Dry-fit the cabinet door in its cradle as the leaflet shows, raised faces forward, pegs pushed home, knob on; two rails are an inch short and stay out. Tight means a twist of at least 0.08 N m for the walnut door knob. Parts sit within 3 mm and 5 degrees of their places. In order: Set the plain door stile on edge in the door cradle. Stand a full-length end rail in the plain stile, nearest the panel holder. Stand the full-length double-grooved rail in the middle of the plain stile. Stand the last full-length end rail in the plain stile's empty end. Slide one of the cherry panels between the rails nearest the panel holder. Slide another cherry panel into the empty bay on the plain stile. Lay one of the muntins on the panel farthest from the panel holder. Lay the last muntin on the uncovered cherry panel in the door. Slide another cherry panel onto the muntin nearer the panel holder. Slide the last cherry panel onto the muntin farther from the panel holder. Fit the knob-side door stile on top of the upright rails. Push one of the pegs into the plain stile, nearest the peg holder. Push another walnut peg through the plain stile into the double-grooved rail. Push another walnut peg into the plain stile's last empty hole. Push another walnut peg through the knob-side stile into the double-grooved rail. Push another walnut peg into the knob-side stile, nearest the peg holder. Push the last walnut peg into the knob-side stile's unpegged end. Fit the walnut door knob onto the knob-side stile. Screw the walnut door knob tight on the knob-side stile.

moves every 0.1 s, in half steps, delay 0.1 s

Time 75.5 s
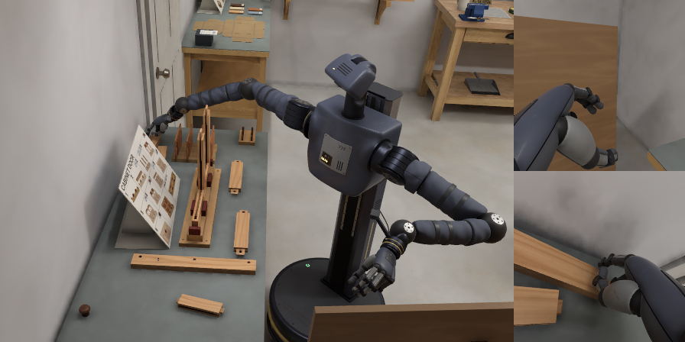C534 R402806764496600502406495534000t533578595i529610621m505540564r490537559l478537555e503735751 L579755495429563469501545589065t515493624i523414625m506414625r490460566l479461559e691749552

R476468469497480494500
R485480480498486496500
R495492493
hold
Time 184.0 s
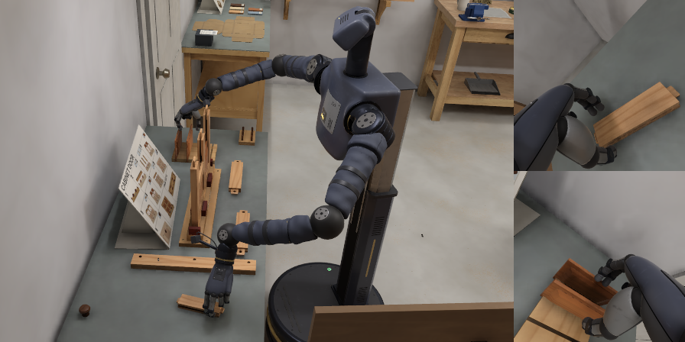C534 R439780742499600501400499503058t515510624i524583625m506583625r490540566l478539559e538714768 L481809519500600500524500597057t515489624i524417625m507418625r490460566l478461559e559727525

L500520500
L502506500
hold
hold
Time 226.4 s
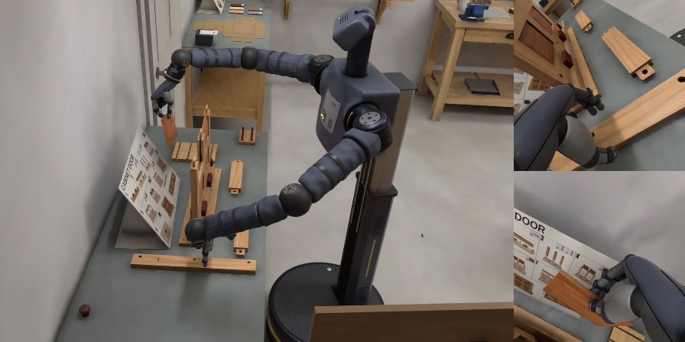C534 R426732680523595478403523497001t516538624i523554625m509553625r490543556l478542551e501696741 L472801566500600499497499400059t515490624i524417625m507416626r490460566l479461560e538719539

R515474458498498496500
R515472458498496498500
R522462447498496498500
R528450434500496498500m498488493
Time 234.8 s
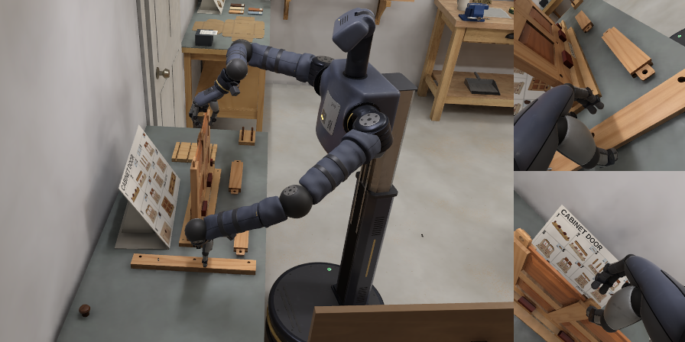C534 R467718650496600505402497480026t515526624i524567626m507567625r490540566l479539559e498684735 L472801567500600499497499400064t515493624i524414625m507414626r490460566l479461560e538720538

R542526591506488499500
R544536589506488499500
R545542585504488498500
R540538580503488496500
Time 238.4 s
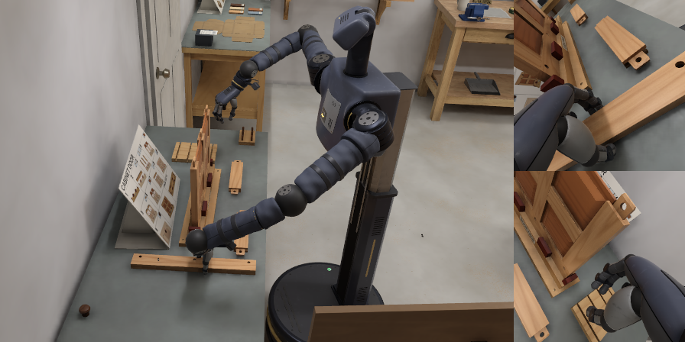C534 R480755721500600500411500454026t515526624i524567626m507567625r490540566l479539559e562685779 L472811567500600500497500400048t515485624i524423625m507423626r490460566l479461560e535725547

Lt500501500i500499500m500500499
Lt501484498i499508499m499508498r500500499l500500499
Lt503467492i499517497m499516495r500500497l500500497
Lt504456484i498523494m499523492
L500500500r500500497l501500497
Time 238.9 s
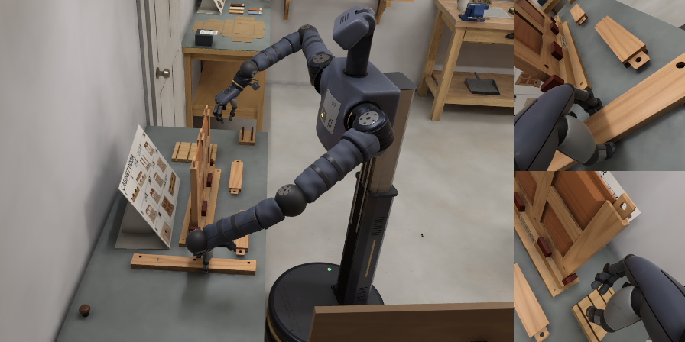C534 R480755721500600500411500454026t515526624i524567626m507567625r490540566l479539559e562685779 L472811566500600500497500400044t515483624i524424625m506424625r490460564l479461558e536725547

Lt504456483i498524493m499524491r500500497l501499498
Li498524494l501499498
Lr500500497l500500498
R503498496498500502500t500496500i500504500m500504500 L500496500
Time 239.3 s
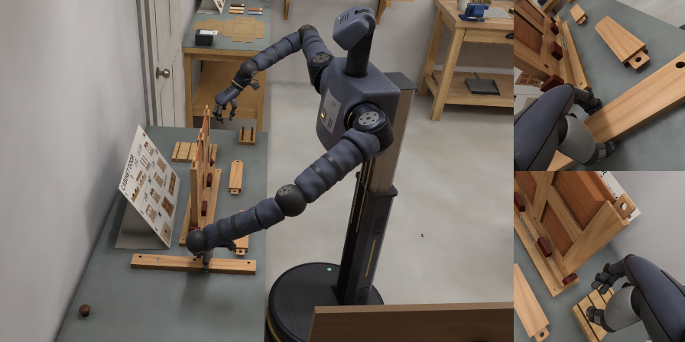C534 R480755721500600500411500454026t515526624i524567626m507567625r490540566l479539559e562685779 L472811566500600500497500400042t515482624i524425625m506425625r490460561l479460555e536725547

R513490476491502507500t500492500i500508500m500508500 L500476500r500499497l500500498
R524480455480502515500 L502454500504498499500
R534472435473504524500 L508452501512496500500
R541468424467506526500 L517464504524496499500r499499498l500499499
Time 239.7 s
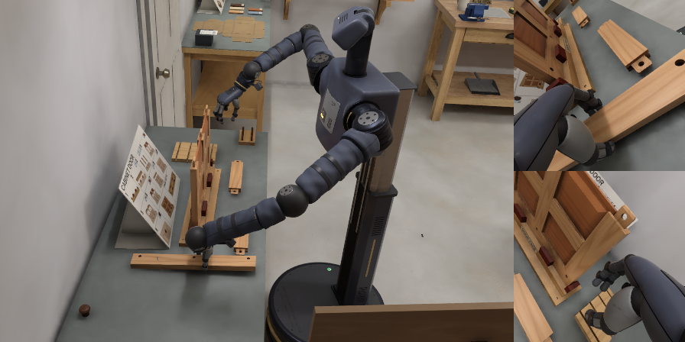C534 R483752714492599490411488456040t515519624i524575626m507574625r490540566l479539559e568684780 L472805567500600502498502400042t515482624i524425625m506425625r491459558l479460553e538722540

R531472426469508522500 L525472507536494497500
R514482436471510514500 L529474508546490498500
R499490448479510507500 L533472508552488497500r500498499l500499499
R492494455486512500500e466530498 L537470509556488497500
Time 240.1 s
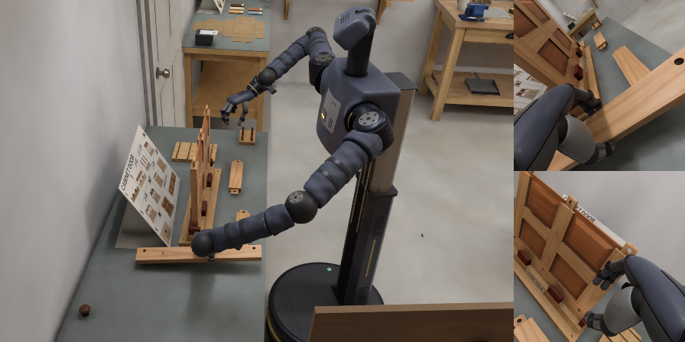C534 R488747697477592470412467467042t515519624i524575626m507575625r490540566l479539559e570689780 L478799569501595531504531405042t515482624i524425625m506425625r490458556l478459552e545726536

R482498454495514491500 L539466509558488495500
R474500453505518479500 L541462505558488495500
R477502442521520471500 L540456501556488493500
R487504433532518468500e315466437 L542450499555488491500e523516491
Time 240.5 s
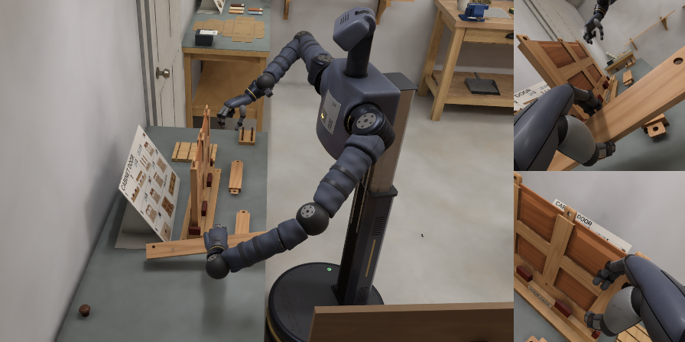C534 R484747687483595472405477478042t515519624i524575626m507575625r490540566l479539559e546690776 L487790573499573568514568428042t516483625i524425625m505425625r490457556l478458551e554734533

R500502421539516471500e306454402 L544442494557488489500e551522486
R509502412538514479500e314452368 L547436490557488489500
R520506401531512492500e340468347 L551430491557490487500m500522492
R521508393523512505500e365486328 L551424490557492485500
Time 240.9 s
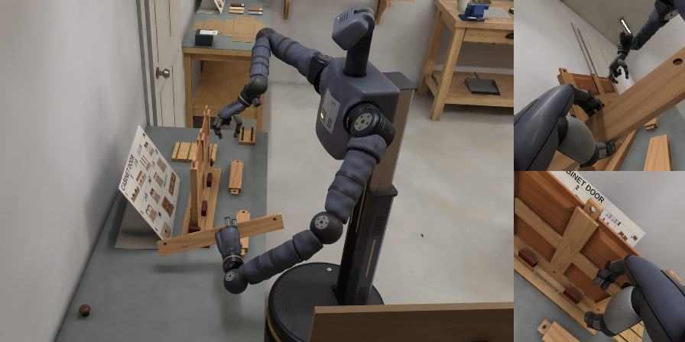C534 R485748670499600499401499486042t515519624i524575626m507575625r490540566l479539559e507681749 L496776572496538592526590464042t516483625i524426625m505426625r490457556l478458551e567738529

R517514393512514519500e395510326 L551428491554496481500
R511518394502512530500e424524330 L545428492550498480500
R508522404492510533500e453538351 L538440495542500481500
R506522417488510534500e474544372 L531450494534502484500
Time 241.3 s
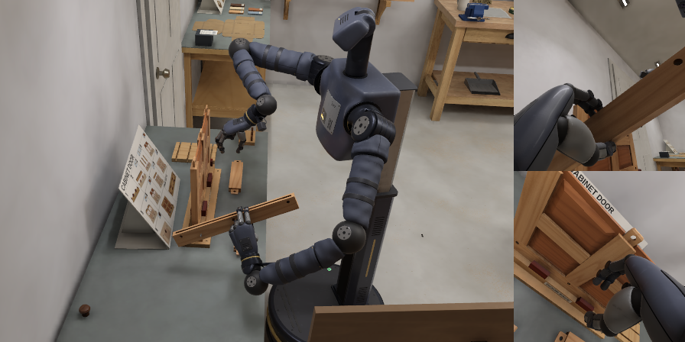C534 R488751647484598506401484496042t515519624i524575626m507575625r490540566l479539559e490686713 L507759570495501600540592501042t516483625i524426625m506426625r490457556l478458551e581739524

R502518437491508527500e487538401 L526462497527504487500t501455483m500521492
R500512456494504519500 L520468499523504487500
R501506478495502511500 L522464501528504480500
L527458503535506473500
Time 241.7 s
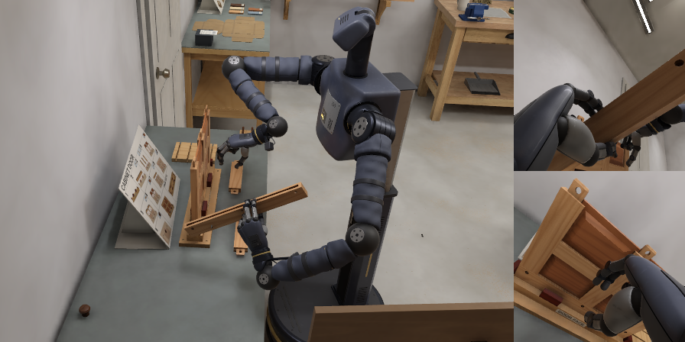C534 R488755634467594501406467502042t515519624i524575626m507575625r490540566l479539559e488692697 L512750569497481598551584518042t515483625i524426625m506426625r490457556l478458551e588737521

L527458507538510469500
L524464511540514465500
L518474516539516459500
L513482521537518457500
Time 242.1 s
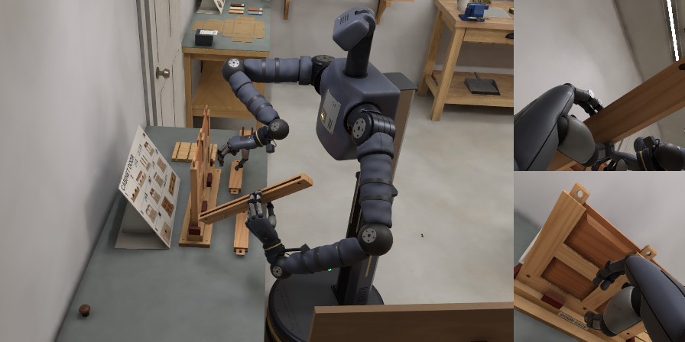C534 R488754634466594501406466503042t515519624i524575626m507575625r490540566l479539559e488692698 L517740571496454589572560534042t514483624i524426625m507426625r490457556l478458551e597735519

L505492526535516457500
L500498530533514458500
L492506535533512456500t506455483i497522494
L485514538532510454500
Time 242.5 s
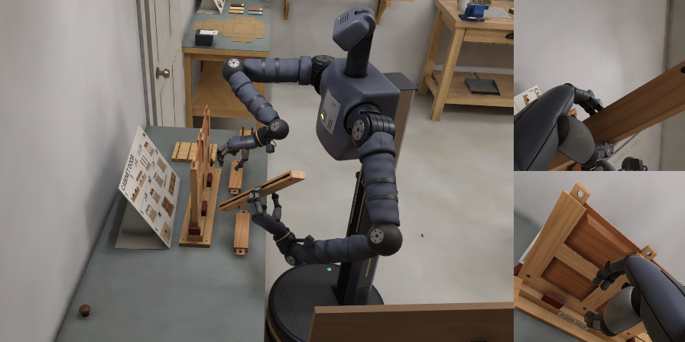C534 R488755634466594501406466503042t515519624i524575626m507575625r490540566l479539559e488692698 L518738576487435574591522536042t512483624i524426625m507425625r490457556l478458551e601734519

L477524545532506452500
L472530550530504452500
L468532552530502452500t508455483
L467534555532500452500e498534531
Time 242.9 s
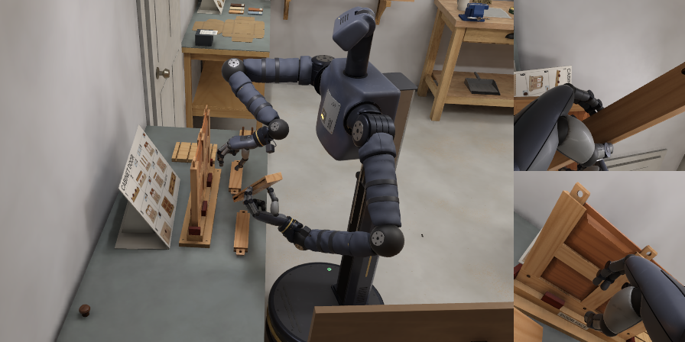C534 R488755634466594501406466503042t515519624i524575626m507575625r490540566l479539559e488692698 L511744585464427558592480532042t512483624i524426625m507425625r490457556l478458551e603740523

L465536559532498454500e495542539
L462538563532496454500e497554553
L458540566534492453500e494564567
L456540568535490455500e488566578
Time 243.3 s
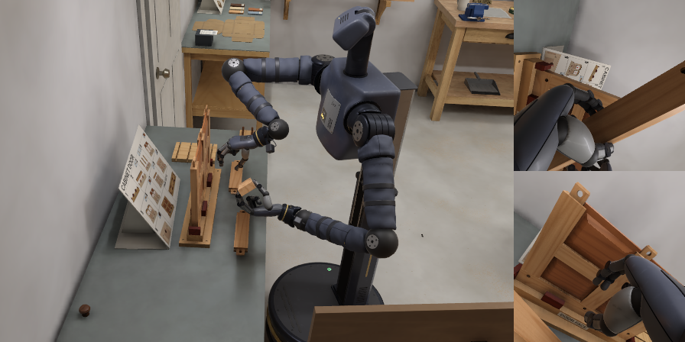C534 R488755634466594501406466503042t515519624i524575626m507575625r490540566l479539559e488692698 L501753597437432538578441524042t513483624i524426625m507425625r490457556l478458551e601752535

L455542572535488455500t508455482e479562587
L455540572535486455500e467554591
L456538566533486458500
L461534559529488462500
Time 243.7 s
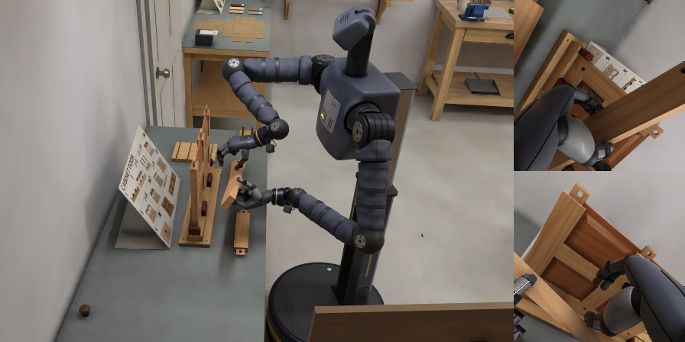C534 R488754634466594501406466503041t515519624i524575626m507575625r490540566l479539559e488692698 L491763612415450515552415511042t513482624i524425626m507425625r490457556l478458551e595764554

L470524546523492471500
L480516531516496480500t509456483i497524493m499524492
L490508513509498491500
L499502504
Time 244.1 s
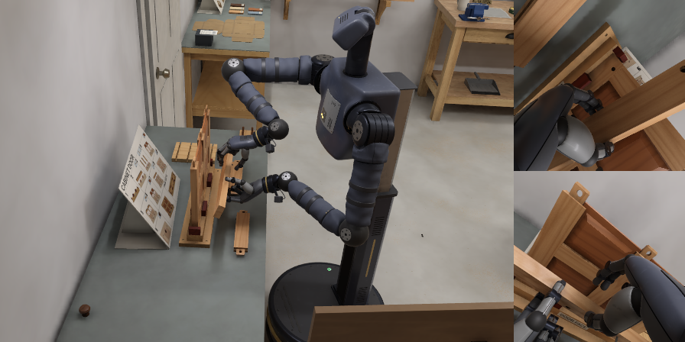C534 R488755634466594501406466503042t515519624i524575626m507575625r490540566l479539559e488692698 L484769620406465503535406500042t515482624i524425625m507425625r490457556l478458551e590767564

L502498500
hold
hold
hold
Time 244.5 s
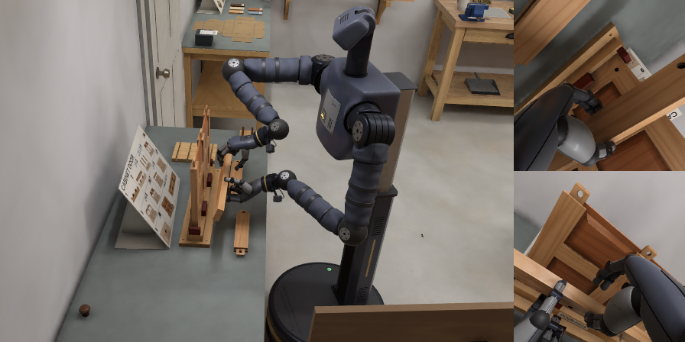C534 R488755634466594501406466503042t515519624i524575626m507575625r490540566l479539559e488692698 L484769620406466503534406499042t516482624i524425625m507425625r490457556l478458551e590767564

R500500502
L500498500502500500500
hold
hold
R495514491
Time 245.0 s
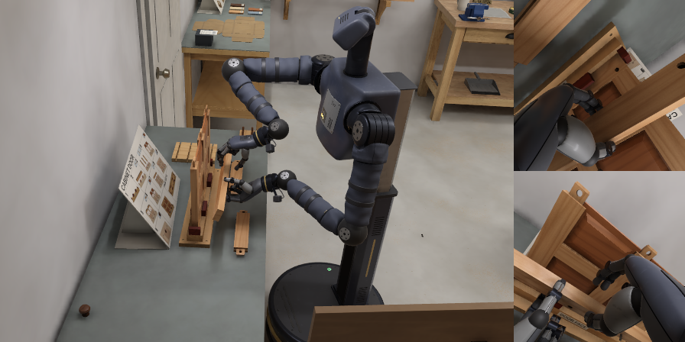C534 R488755634466594501406466503042t515519624i524575626m507575625r490540566l479539559e488692698 L484769620406466503534406499042t516482624i524425625m507425625r490457556l478458551e590767564

R492528481
R490534483500502502500
R489534489
R490528497
